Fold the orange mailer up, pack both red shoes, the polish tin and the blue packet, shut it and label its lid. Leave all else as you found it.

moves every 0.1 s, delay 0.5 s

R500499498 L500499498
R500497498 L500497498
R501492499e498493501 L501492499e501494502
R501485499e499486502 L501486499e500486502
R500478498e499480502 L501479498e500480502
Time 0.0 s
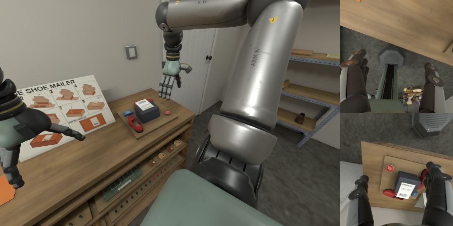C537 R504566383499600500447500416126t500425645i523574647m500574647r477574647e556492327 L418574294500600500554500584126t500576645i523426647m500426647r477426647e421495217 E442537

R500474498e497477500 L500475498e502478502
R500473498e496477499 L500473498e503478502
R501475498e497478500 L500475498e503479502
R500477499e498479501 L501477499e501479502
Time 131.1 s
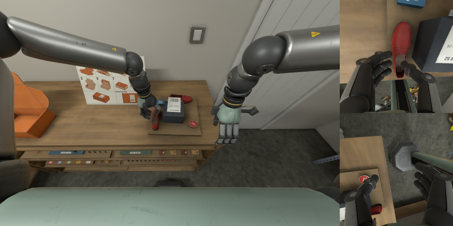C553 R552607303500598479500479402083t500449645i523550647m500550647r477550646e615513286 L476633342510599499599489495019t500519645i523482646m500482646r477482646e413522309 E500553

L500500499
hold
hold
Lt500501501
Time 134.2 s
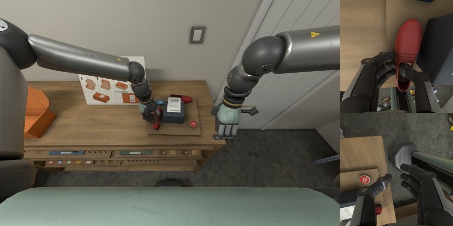C553 R552607303500598479500479402019t500481645i523518646m500517646r477518646e615513287 L476637341511599500599489495000t500507643i523491646m500493645r477495645e412526310 E500553

R480499546507550493500e468494517 L473472461493524499500e479480477
R480499546507550494500e470502519 L466488452492526498500
R480499546506550496500e472508520 L464496449492526497500
R481500545506550497500e472511519 L464499449491526497500
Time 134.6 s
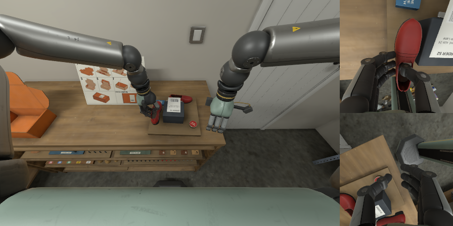C553 R546608316500599483453485413019t500481645i523518647m500518646r477518646e606513294 L475618340511599498599489490000t500507643i523491646m500493645r477495645e408514303 E500553

R481500546506550497500e467506517 L464500448491526496500
R481500546506550498500e465504515 L472500459493520496500
R481499546507550499500e466509515 L486500479496510498500
R482500546507550500500e466516516
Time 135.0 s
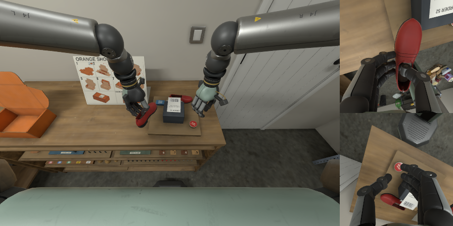C553 R538607337500600491405497468019t500481645i523518647m500518646r477518646e593512302 L463607323510598485589485458000t500507643i523491646m500493645r477495645e397508292 E500553

R483501546506549502500e463514513
R483501545506549503500e460514511
R482502545507550503500e456521511
R484511537506541503500
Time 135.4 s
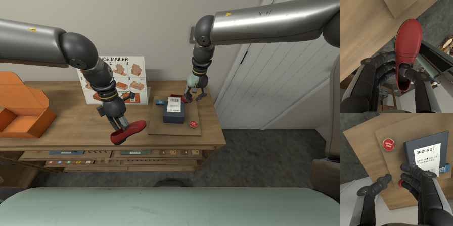C553 R529608357500600498409501542019t500481645i523518647m500518646r477518646e579516309 L450607305508596473571475434000t500507643i523491646m500493645r477495645e387509284 E500553

R489526527504528502500
R495528515503515501500
R499515505
Lt500481489i500512495r500510496
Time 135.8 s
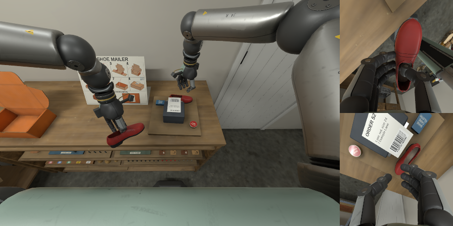C553 R521608378499600506462495592019t500481645i523518647m500518646r477518646e562522314 L450608304507596472570475434000t500507643i523491646m500493645r477495645e387509284 E500553

hold
hold
hold
hold
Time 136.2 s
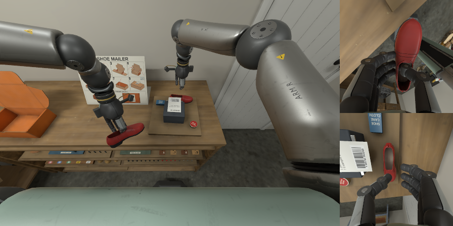C553 R517617388500599510498490599019t500481645i523518647m500518646r477518646e554532316 L450607304508596472570475434000t500507643i523491646m500493645r477495645e388509284 E500553

R503500498 L502499499
L502499499
hold
hold
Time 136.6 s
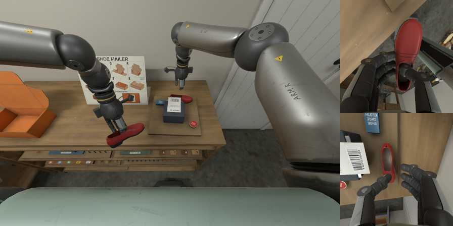C553 R517617389500599511497489599019t500481645i523518647m500518646r477518646e554532317 L450607304508596472570475433000t500507643i523491646m500493645r477495646e387509284 E500553

hold
R501514499497504500500
R500530499495508501500
R499537499496506501500
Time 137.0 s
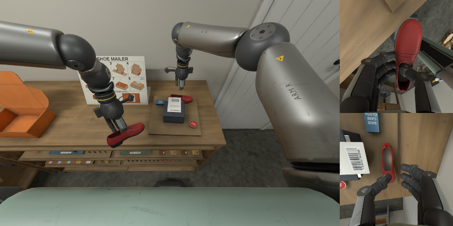C553 R517618388500599511497489599019t500481645i523518647m500518646r477518646e554532317 L450607304508596472570475434000t500507643i523491646m500493645r477495646e388509284 E500553

R501535499499504500500
R502525498
R501516497500500500500
R501507498
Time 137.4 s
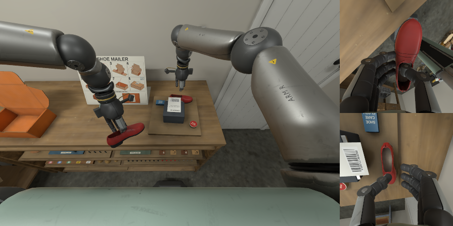C553 R517624389500600507503493600019t500481645i523518647m500518646r477518646e550538318 L450607305508596472570475434000t500507643i523491646m500493645r477495646e388509284 E500553

R500504497
hold
R502500498
hold
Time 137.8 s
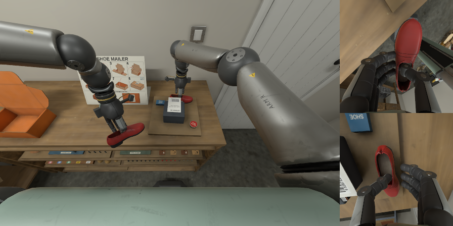C553 R517636389500600505506495600019t500481645i523518647m500518646r477518646e547546318 L450607304508596472570475434000t500507643i523491646m500493645r477495646e388509284 E500553

Rt500499500
hold
hold
hold
